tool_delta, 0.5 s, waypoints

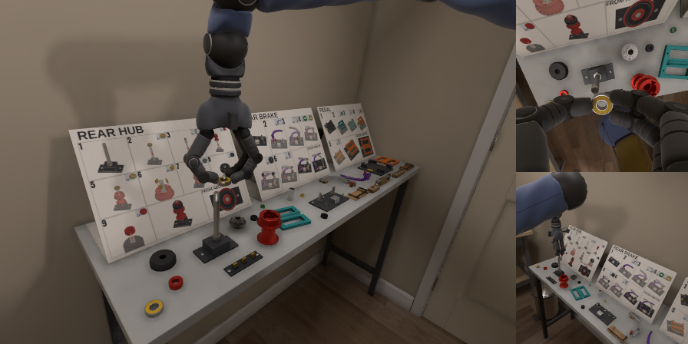R -59 234 519, 0 100 0, 89 0 46, 21, tips 0 -23 159, 15 19 159, -15 21 160. Base. Camera 421, 2 38 93, 100 -7 0

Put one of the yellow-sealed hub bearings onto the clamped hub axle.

R493485501501500500486t500505496i500496499m500496497 B500500500
